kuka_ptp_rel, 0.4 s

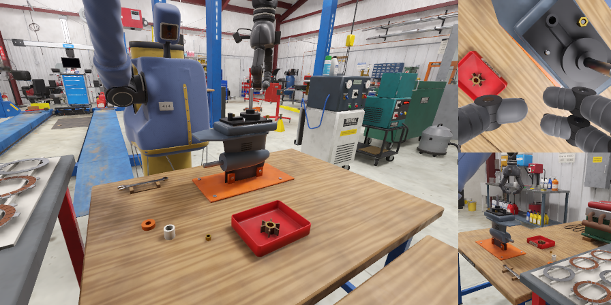R joints 141 8 -114 95 -69 49 42, 675 107 354, -1 0 -100, -69 72 1, 13, tips 0 -19 158, 15 17 160, -15 17 160. Torso joints 443. Camera 1212 -310 384, -81 48 -33, 50 87 2

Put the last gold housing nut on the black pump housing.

PTP_REL {A1 -1.45, A2 4.62, A3 -6.56, A4 2.43, A5 4.15, A6 -3.52, A7 -14.08}
